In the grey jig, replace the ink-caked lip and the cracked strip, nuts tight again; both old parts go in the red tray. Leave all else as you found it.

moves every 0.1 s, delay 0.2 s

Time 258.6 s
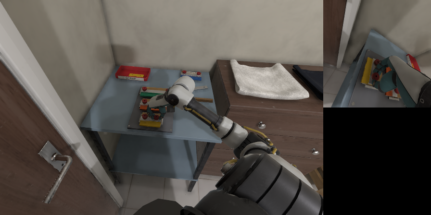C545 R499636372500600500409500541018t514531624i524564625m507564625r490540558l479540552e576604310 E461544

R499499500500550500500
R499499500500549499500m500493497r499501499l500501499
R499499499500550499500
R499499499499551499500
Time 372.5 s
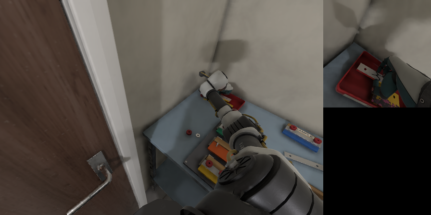C545 R590647425508599507572489569012t517528606i518565609m506545563r490543556l478541551e568598322 E461544

Rt500491502i499506499m500499505r500498504l500499501
Rt500492501m500500506r500499504l501498505
Rt500492501m500500506r500498507l500499504
Rt500493502m500500505
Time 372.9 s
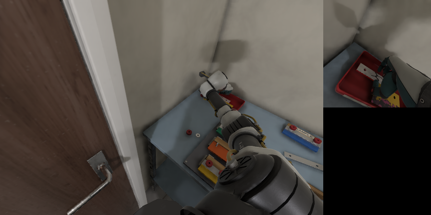C545 R590647425508599507572489569017t517525606i517570608m506545564r490542557l478541551e568598322 E461544

R498502497t500493502m500499505r500500503l500500502
R498499497t500492502r500500502
R498494497r500500502
R499484497t499497500l500500502
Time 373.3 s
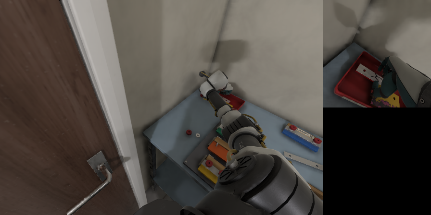C545 R590647425508599507572490569020t517523606i517571607m506544572r490540563l478540556e568597322 E461544

R500476498t500503499r500500502
R500472498t500506499
R500473498l501500501
R500479498l501499501
